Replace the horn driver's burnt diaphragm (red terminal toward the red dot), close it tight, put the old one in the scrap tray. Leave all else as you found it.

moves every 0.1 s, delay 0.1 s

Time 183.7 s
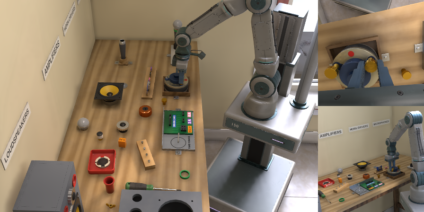C541 R522773614501600500476500403024e591662598

R499500501499553501500
R499500501500553501500
R499500501500553501500
R499500501500553501500e502500501
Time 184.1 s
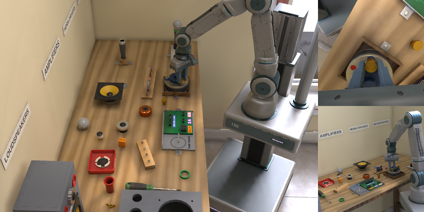C541 R522773614501600500415501447024e591662597

R499500501500553501500
R499500501500553501500
R499500501500553501500
R499500501500553502500
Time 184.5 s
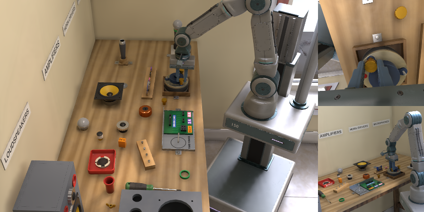C541 R522773614501600500402501520024e590662597

R499500501500549502500
R499500500500543501500
R499500500500531501500
R499500501500516501500
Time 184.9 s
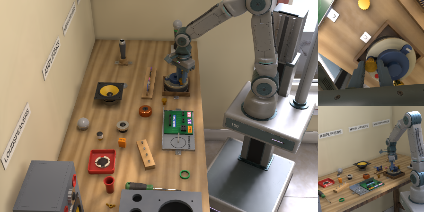C541 R523773614501600500435500576023e591662596

hold
hold
R500500501500506500500
R500500501500510500500
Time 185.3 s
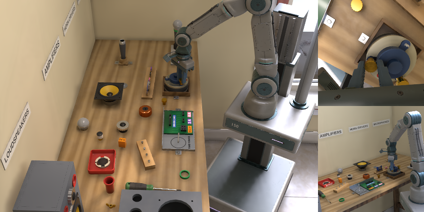C541 R522773614500600500441500581023e591662596

R499500501500513500500
R499500501500512500500
R499500501500508501500
hold
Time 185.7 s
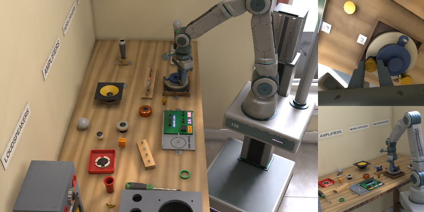C541 R522773614500600500453501589023e590662596

hold
R500500501501502500511
hold
hold
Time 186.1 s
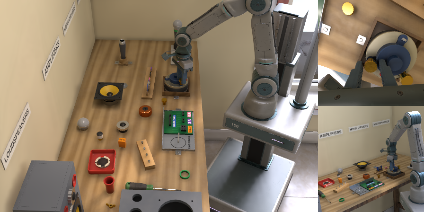C541 R522773614500600500455500590034e591662596

hold
R500499500
R500494500
R499488499500497500500
R495483494500485500500
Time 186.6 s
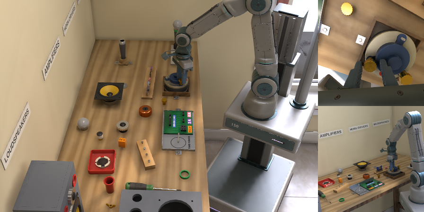C541 R522772615500600500456500590034e591662595

R490483488500471500500
R481489481500458500500
R475496475500451499500
R473500472501449499500e480505503
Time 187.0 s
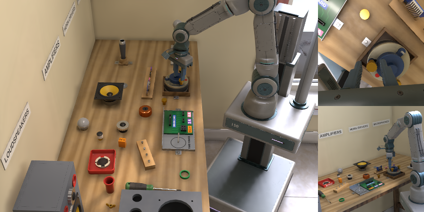C541 R518766610499600500426499567034e592661594

R473501472501449500500
R476505475500449500500
R479512478500449500500
R485521485500451500500
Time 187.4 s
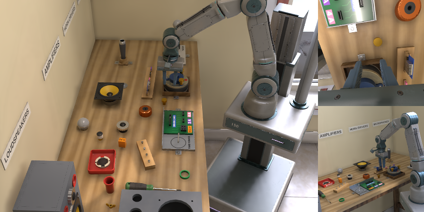C541 R507767598500600500400500499034e583664595

R491528490500455500500
R495525495500471500500
R498517498500487500500
R500508500e496502505
